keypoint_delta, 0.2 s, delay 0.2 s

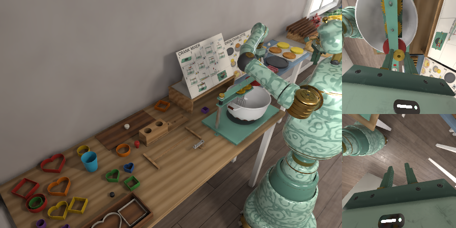R 890 825 1480, -1 100 -2, 3 2 100, 31. L 477 801 1386, -1 100 0, -48 0 88, 28. Base. Camera 1943, 0 65 76, 100 0 0

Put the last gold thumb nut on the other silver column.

R500499499499501499499501499 L500499499504501491495501508 B494436501
